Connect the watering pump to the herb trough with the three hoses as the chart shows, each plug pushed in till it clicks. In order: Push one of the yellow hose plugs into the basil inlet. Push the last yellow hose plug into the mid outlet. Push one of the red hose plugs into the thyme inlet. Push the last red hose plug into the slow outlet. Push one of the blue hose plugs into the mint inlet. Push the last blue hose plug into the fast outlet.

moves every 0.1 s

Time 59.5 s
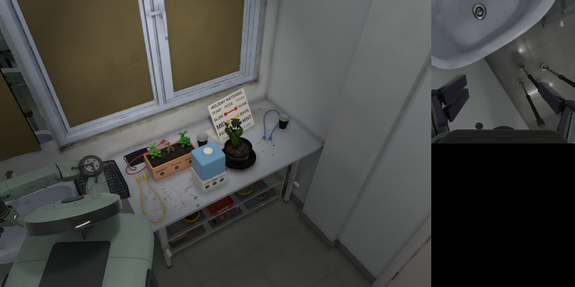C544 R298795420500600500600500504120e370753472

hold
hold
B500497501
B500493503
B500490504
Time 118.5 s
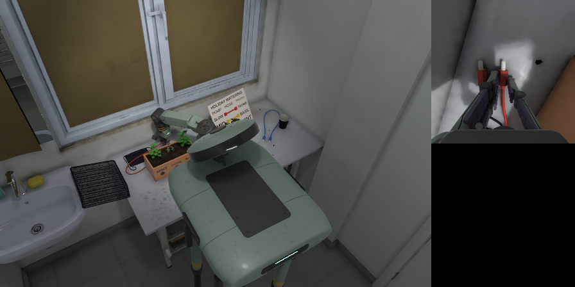C544 R423847607506599509582501442016e490767548

R501495499
R501488499
R500479500
R499477500
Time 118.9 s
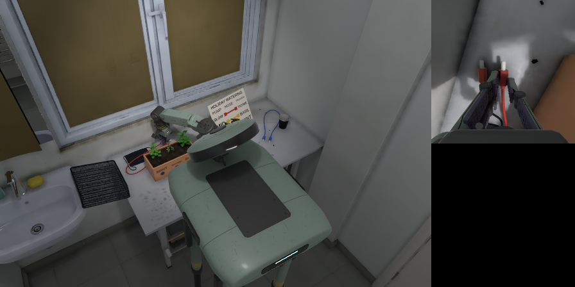C544 R423843606506599509582500442016e491764548

R500481501
R500488501
R500494500
hold
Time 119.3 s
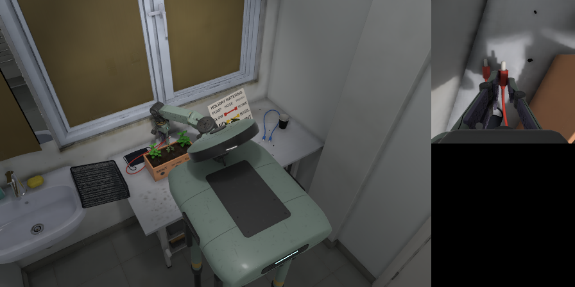C544 R423836607506599509582500442016e491762547

hold
hold
R496490497
R491477494500499501500
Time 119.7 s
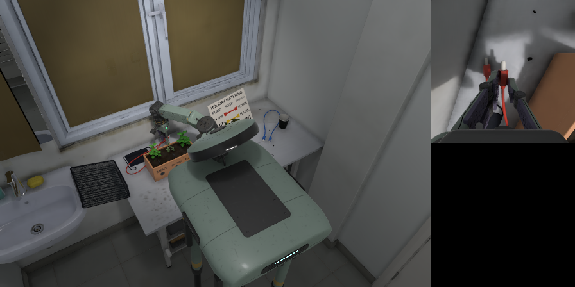C544 R422833606506599509582500443016e491761547

R485463490501497501500
R481455488501497501500
R478448486501497502500
R477446485501496502500e489482493
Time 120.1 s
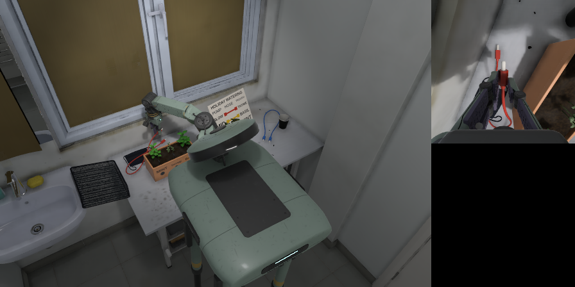C544 R414813600503599511584504447016e488752544

R478447486501496501500e487486493
R478446485501496501500e484490494
R479445483501495501500e484488492
R481448481501493501500
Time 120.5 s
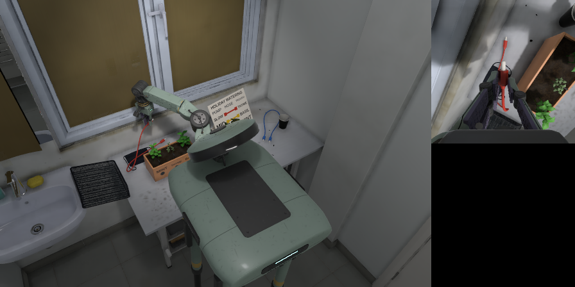C544 R404789593500599513588506453016e482746541

R484449475501490500500
R489453468501487499500
R498464462500482498500e508488495
R508476457499478496500e518493499
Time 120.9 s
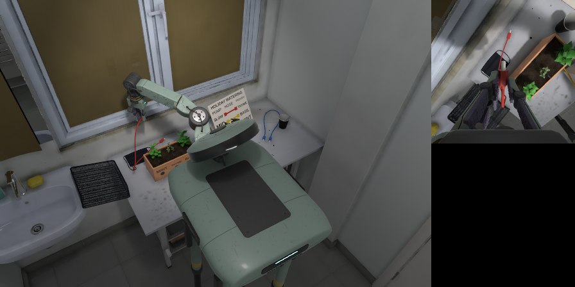C544 R401771578498599514597505475016e480738537

R520493453498475495500
R528506451497473494500
R532516453497475493500
R534522453497476493500
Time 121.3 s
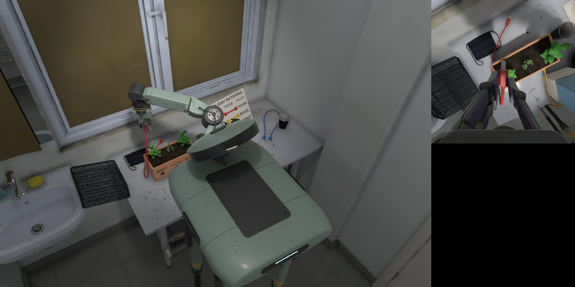C544 R411773560501599513600498508016e496736537

R534527457497480494500
R535530460497484494500
R535534464497488495500
R535538467498491496500
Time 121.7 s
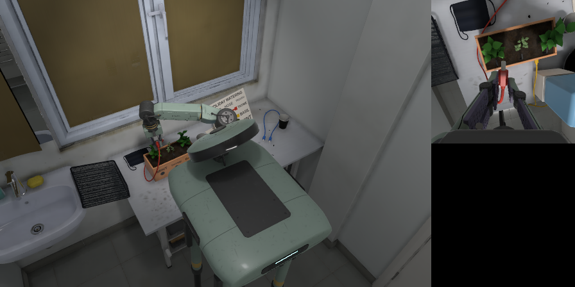C544 R428787541506599512593490535016e511741538

R534541472498494497500
R533543476498496497500
R532543482499497497500
R530544488499496498500
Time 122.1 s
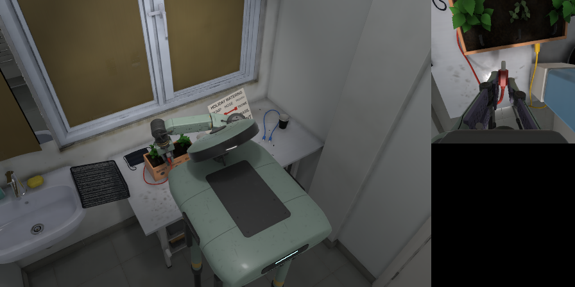C544 R442805531510599512590486541016e524748538

R528543496499494499500
R524540503500493500500
R521539509500493500500e525514493
R519535511500493499500e521508492
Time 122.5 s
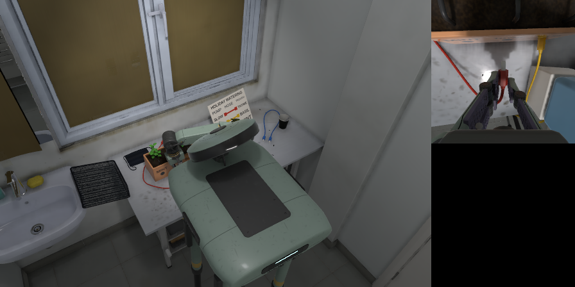C544 R452823534509599513585486550016e536758537

R514526510500494500500e516509494
R510519507500495500500
R505509504
hold
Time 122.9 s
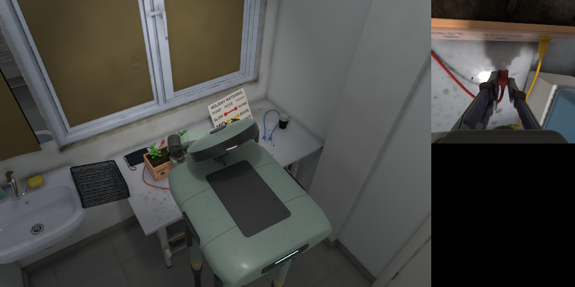C544 R456830536508599513582486555016e541761535

hold
hold
hold
R498504504
R495509508500499500500
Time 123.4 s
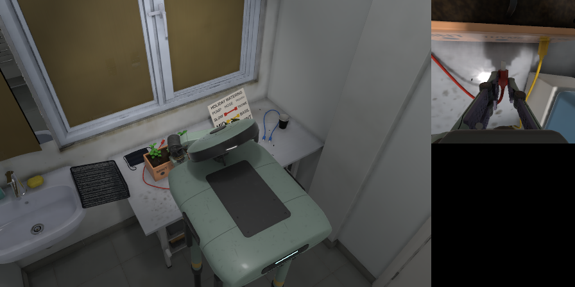C544 R455831537508599513582486555016e540761535

R494511510
R494511510499499500500
R494510510
R494510510
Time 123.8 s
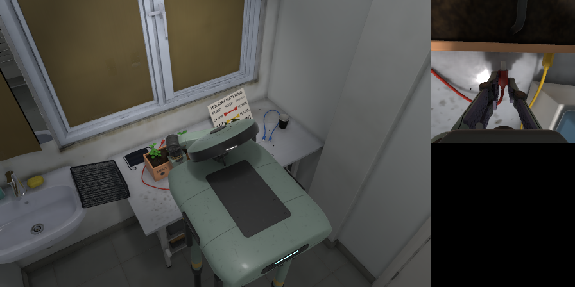C544 R453836542508599512582486556016e537764537

R495507510
R495504508
R495501507
R496500506
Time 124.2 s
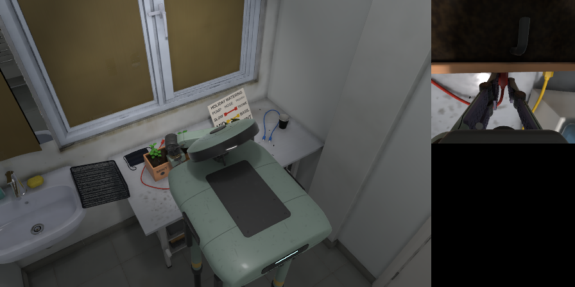C544 R450837545508599512582486556016e535765539

R498500504
hold
hold
hold
R498500503
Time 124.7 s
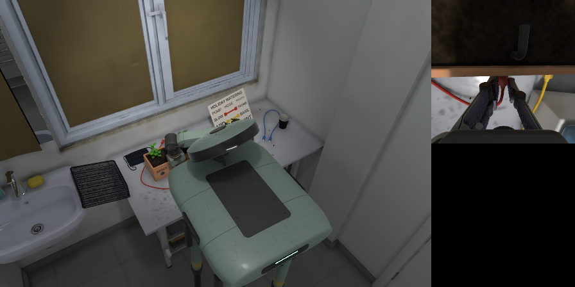C544 R450837545508599512581486556016e535765539

R497500506
R496500507
R496500507
R495500508
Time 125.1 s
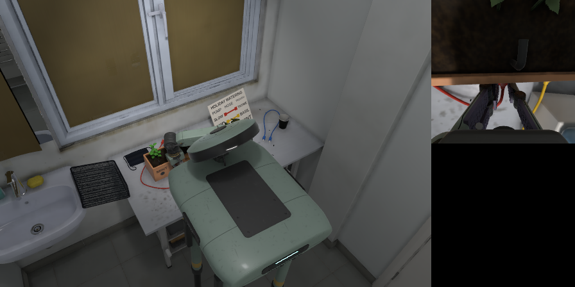C544 R449837547509599511581486556016e533765540

R495501509
R495501508
hold
hold
R499500503
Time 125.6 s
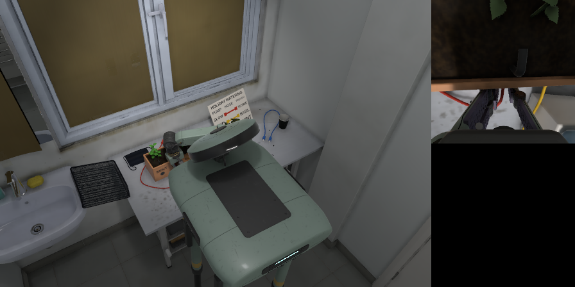C544 R448837548509599511581486556016e532765540

R500500501
R501500500
R501500499
R501500499
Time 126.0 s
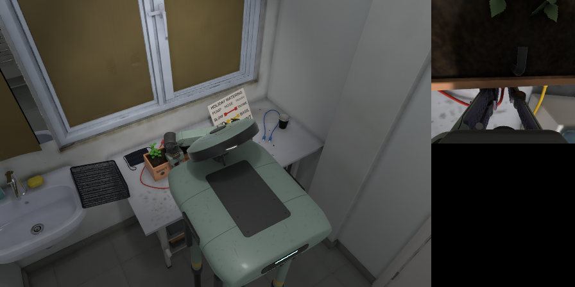C544 R449837548508599512582486556016e533765540

hold
hold
R501500499500500500513
hold
hold
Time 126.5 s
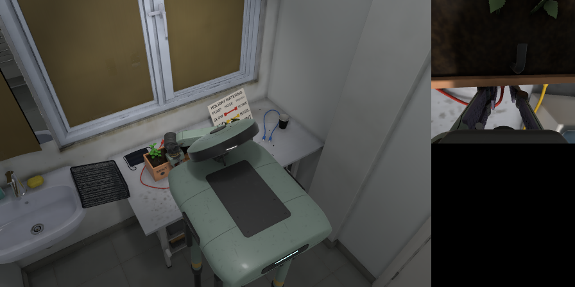C544 R449837548508599512581486556025e534765540

hold
hold
hold
R501494498
R502484494
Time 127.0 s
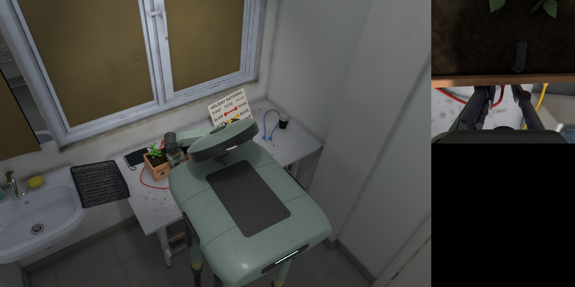C544 R449837547508599512582486556029e534765540

R502472491
R503464490500501500500
R503456493500503501500
R503448500500506502500
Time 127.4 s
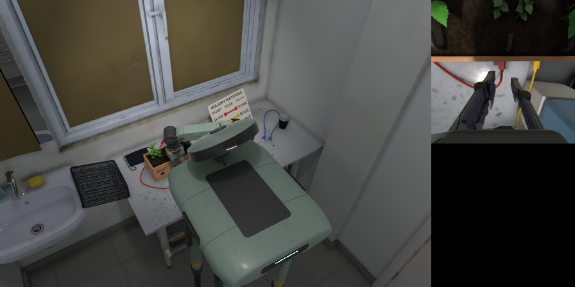C544 R450824544508599512582487555029e536757536

R502444507501509503503
R500443511501511503500
R496448517501511503500
R490459526501511502500
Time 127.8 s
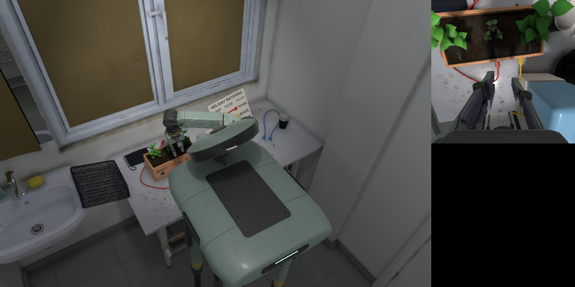C544 R450797548504599513590490542032e537747532

R482474537501509502500
R474492545501507502500
R469506549501505501500
R467516549501504500500
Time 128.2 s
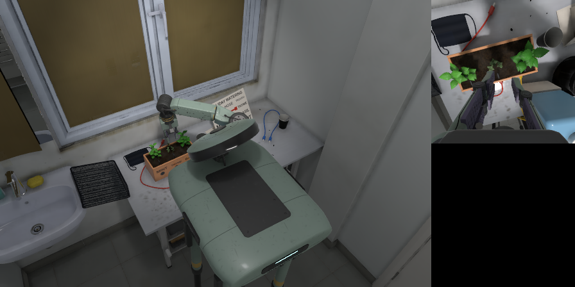C544 R440792566504599513595492531032e524746537

R467523549501504500500
R468527548501504501500
R470531548502506501500
R473535547503508502500
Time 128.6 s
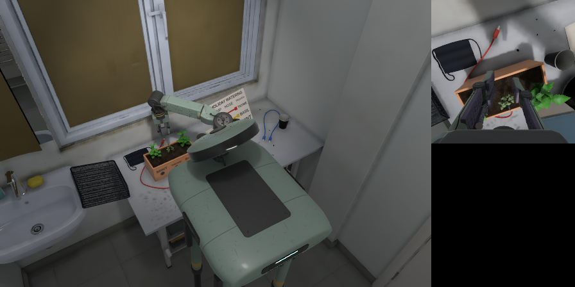C544 R427802586505599513597492524032e506753544

R477540544504511503500
R483544541504515504500
R486547538505518504500
R490547535505519504500
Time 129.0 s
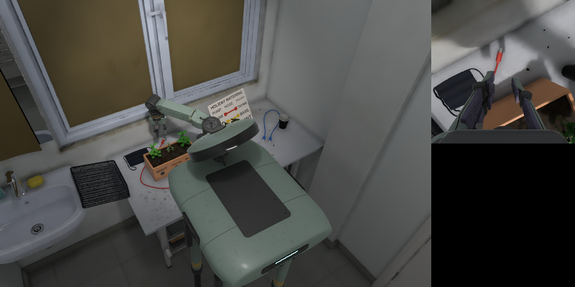C544 R418820604503599516600496503032e494763548

R493539527505516503500
R496527518504511502500
R497515511503506501500
R499507505502503501500
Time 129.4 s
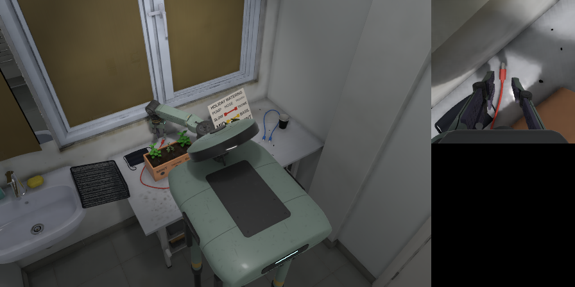C544 R416832613504598520599499486032e488770549

R500502501
hold
hold
Re500495499
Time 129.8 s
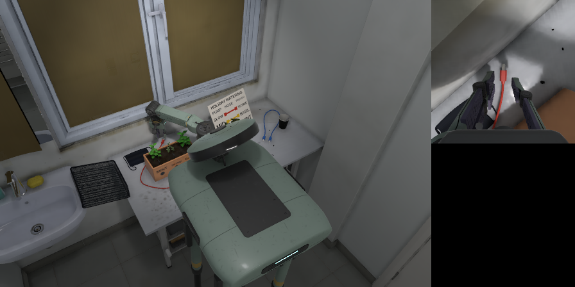C544 R416833613503598521599500485032e488770549

Re498488498
Re496483497
Re495481496
Re494484497
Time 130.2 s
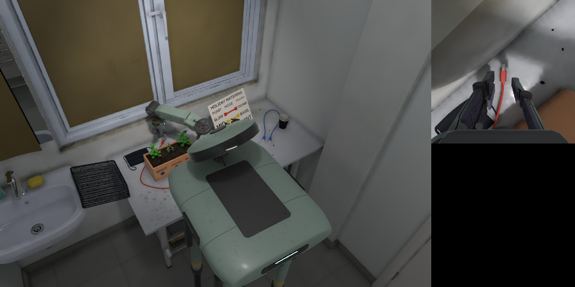C544 R416833613503598521599500485032e487764547

hold
hold
hold
R500511498500502500500
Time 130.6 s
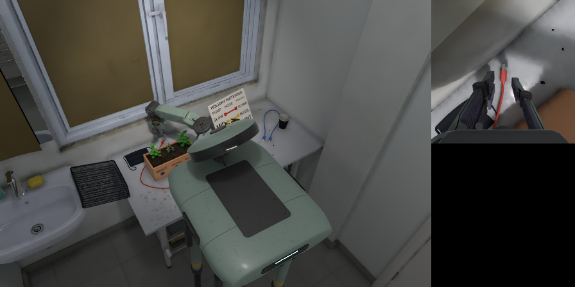C544 R416833613503598521599500485032e486762547

R500522496500503500500
R500529496500503500500
R500528498
R499520499
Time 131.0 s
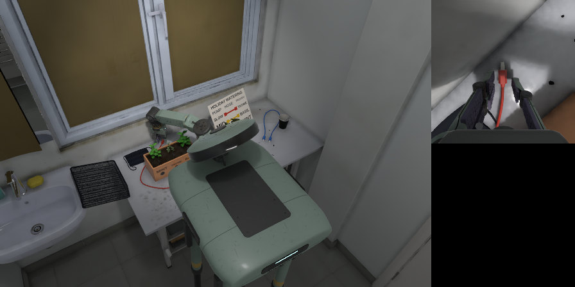C544 R416844611504598520598500481032e486767548

R500511500
hold
hold
hold
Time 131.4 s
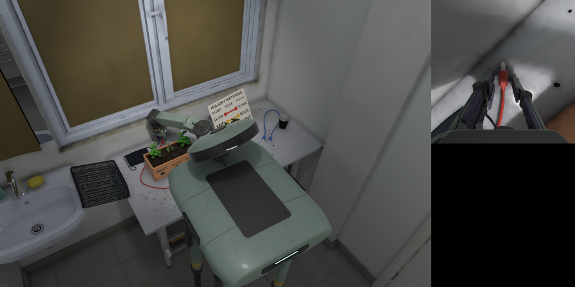C544 R416846611504598521598500481032e486768548

R500503499500500500468
hold
hold
hold
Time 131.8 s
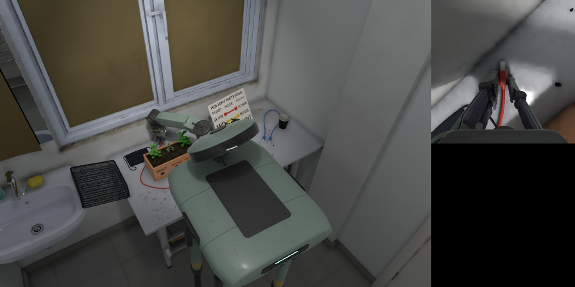C544 R416846611503598521598501481017e486768548

hold
hold
hold
hold
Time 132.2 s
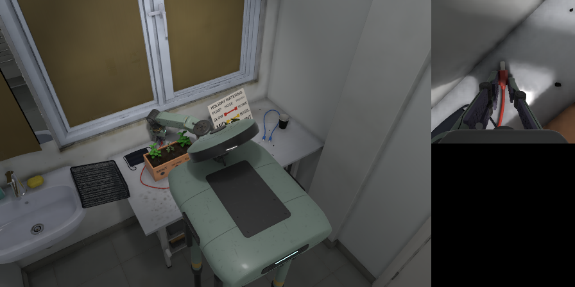C544 R416846611503598521598501481016e486768548

R502499500
R502492500
R501484501
R499477500
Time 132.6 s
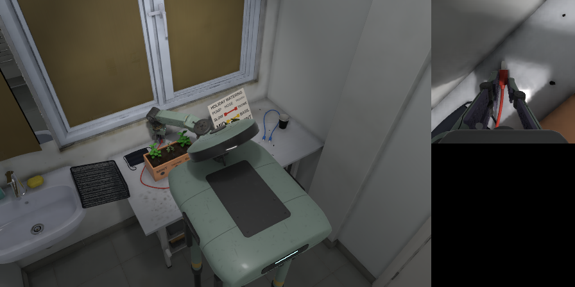C544 R416843611504598521598500481015e487766548

R500478500
R500484500e498489498
R500491500
R500496500
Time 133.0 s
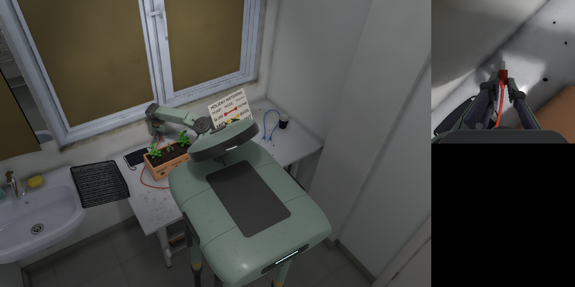C544 R416836611504598521598500481015e487762547

hold
hold
hold
R496491494
R490481487
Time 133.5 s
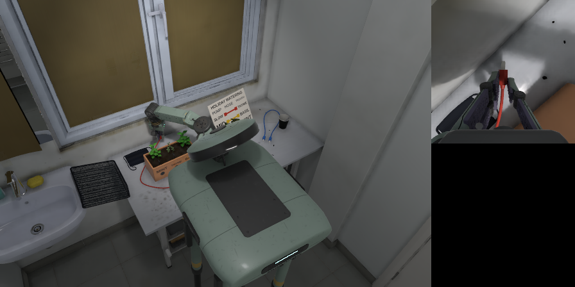C544 R415833610504598521598500481015e487761547

R485468479
R481460473
R478455469
R478456467e491487495
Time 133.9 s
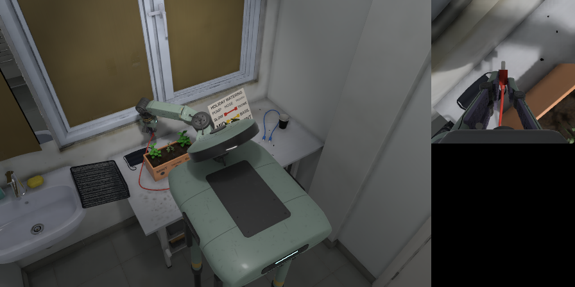C544 R406815598504598521598500481015e485751544

R478458464499499500500e494496498
R479461460499497500500e495497498
R481466455500494499500e495495497
R482471449500492499500e497490495
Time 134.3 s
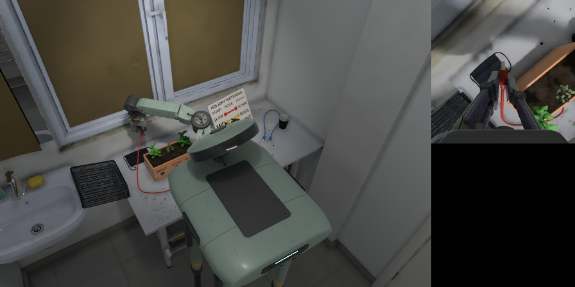C544 R398799579503598522599500487015e483749542

R486480446500490499500e500491496
R488487442500488500500e501501501
R491495441500486500500e502504502
R494501440500485500500
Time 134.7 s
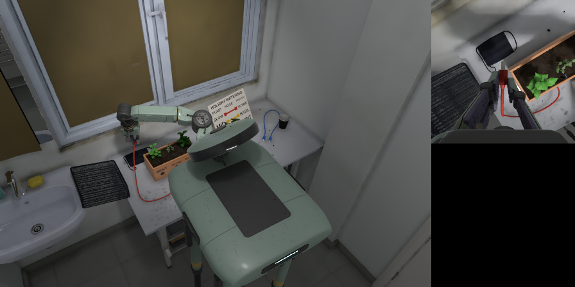C544 R393794554498597523600500506015e483747542

R498504438500485500500
R501507439500486500500
R504510439500486500500
R507513439500487500500e496503501
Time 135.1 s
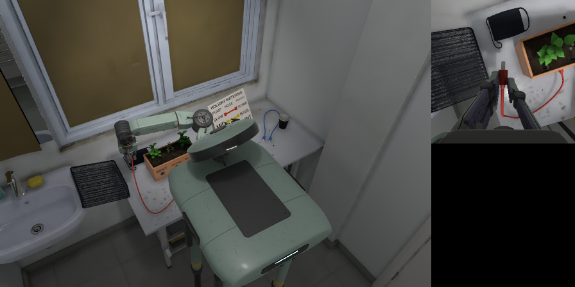C544 R394797528493597525596500527015e484745541

R510514441500488500500e491516505
R512516442500488500500e488517505
R513517444499489500500
R514518442499489499500
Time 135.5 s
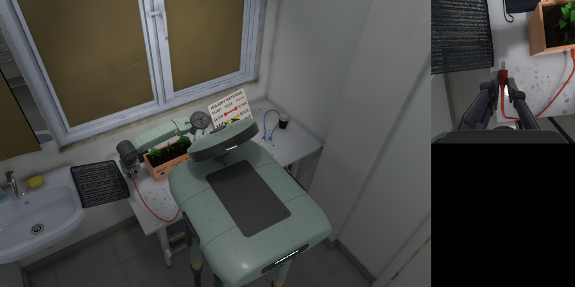C544 R399804502488596524590500543015e480750542

R514517447500490499500
R513516453500491500500
R510512465499493500500
R506507478499495500500
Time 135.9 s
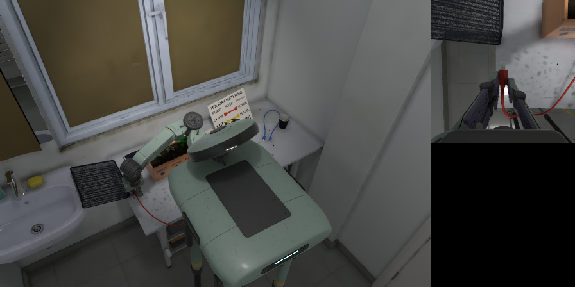C544 R404810484486596523584500554015e472749540

R502503489
hold
R500500500
hold
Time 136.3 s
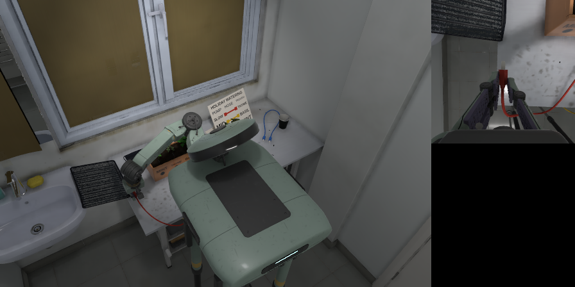C544 R405810483485596522583500555015e470749539

B499500500
B498497499
B497493498
B496488496
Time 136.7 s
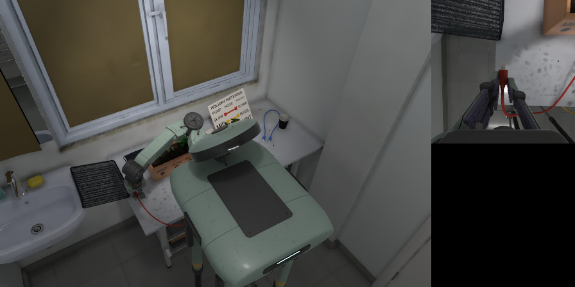C544 R406810483486596522584500555015e472749540

B494483494
B492478492
B490474491
B489470490
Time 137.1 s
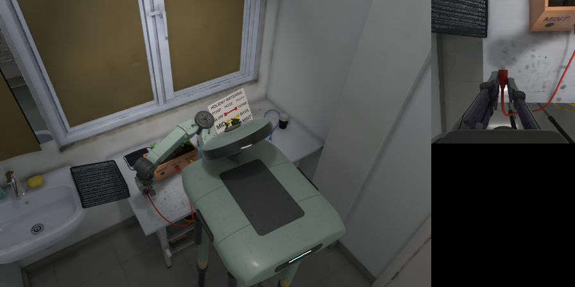C544 R418810487486596523585500553015e485749542

B488466489
B486463488
B485461487
B484459486
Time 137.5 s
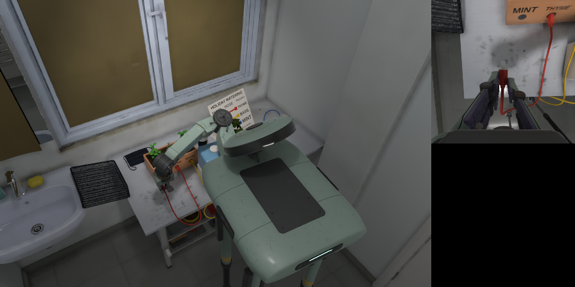C544 R437810493487596523587500550015e506749546

B484459486
B484458485
B484457485
B485459486
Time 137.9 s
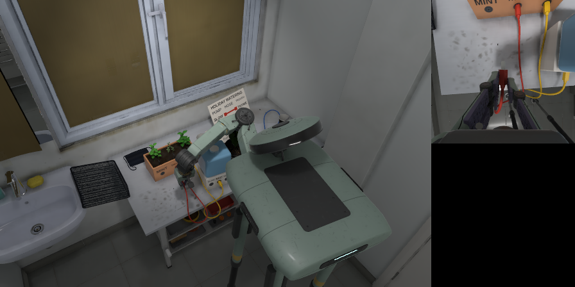C544 R464810500488596524589500545015e532749549

B485460487
B485461487
B486463487
B488467488
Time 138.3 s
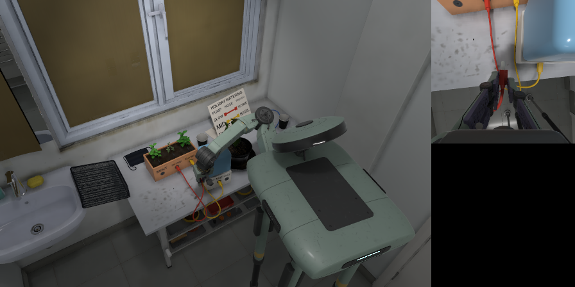C544 R485810505489596524591500542015e556749551

B489471490
R499501500 B490474491
B492478493
B494483494
